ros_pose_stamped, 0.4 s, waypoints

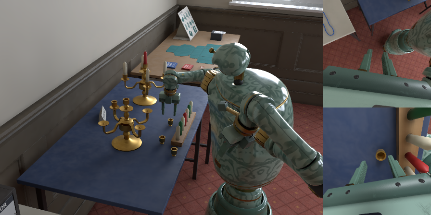R 231 -483 80, 0 -1 -100, -87 49 0, 54. L 334 352 383, 14 -41 -90, -94 -34 1, 26. Base. Camera 813 1160 985, -28 -85 -45, -96 29 3
right_pose: {position: {x: 0.2310, y: -0.4834, z: 0.0801}, orientation: {x: 0.504, y: -0.864, z: 0.002, w: 0.003}}
right_gripper: {position: 0.0542}
left_pose: {position: {x: 0.3339, y: 0.3515, z: 0.3829}, orientation: {x: 0.798, y: -0.560, z: 0.179, w: 0.130}}
left_gripper: {position: 0.0259}
base: {forward: 0.0000, left: 0.0000, turn_left: 0.000}

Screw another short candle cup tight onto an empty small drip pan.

right_pose: {position: {x: 0.2213, y: -0.4781, z: 0.0711}, orientation: {x: 0.509, y: -0.861, z: 0.000, w: 0.003}}
left_pose: {position: {x: 0.3342, y: 0.3514, z: 0.3829}, orientation: {x: 0.798, y: -0.560, z: 0.179, w: 0.130}}
